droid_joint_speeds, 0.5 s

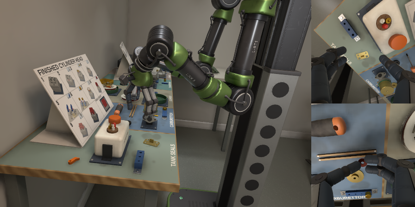R joints -6 4 102 40 -98 104, 482 -105 49, 0 0 -100, 1 -100 0, 6, tips 0 -13 129, 12 11 130, -12 11 131. L joints 25 -5 131 37 -104 133, 409 303 160, -1 -1 -100, 78 -63 0, 68, tips 0 43 145, 12 -42 147, -12 -42 147. Torso joints 697. Base. Camera 331 958 426, 3 -94 -34, -99 -7 9

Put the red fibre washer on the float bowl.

[-0.04, 0.06, 0.28, 0.04, -0.23, 0.25, 1.00, 0.000, 0.000, 0.000, 0.000, 0.000, 0.000, 0.000, 0.000, 0.000, 0.00, 0.00, 0.00, 0.00, 0.00, 0.00, 0.45, 0.000, 0.000, 0.000, 0.000, 0.000, 0.000, 0.000, 0.000, 0.000, 0.000, 0.000, 0.000, 0.000]
